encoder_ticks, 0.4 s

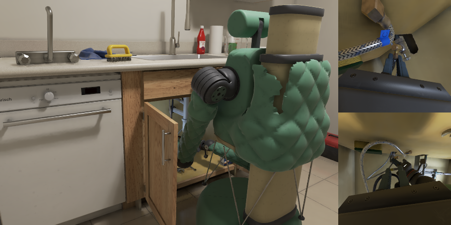R joints -7 5 -10 101 -3 -25 -10, 723 -169 92, 92 12 -38, -24 93 -27, 20. L joints 25 -5 -28 59 30 -23 -65, 924 -142 59, 71 -52 -47, 69 44 57, 12. Torso joints 283. Base. Camera -732 950 906, 82 -51 -28, -53 -85 1
1965,2107,1936,3202,2017,1758,1933,20,2338,1997,1728,2721,2394,1784,1305,12,283,0,0,2048

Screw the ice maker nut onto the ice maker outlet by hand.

1965,2107,1936,3202,2017,1759,1933,20,2520,2033,1600,2552,2735,1426,1053,7,283,0,0,2047
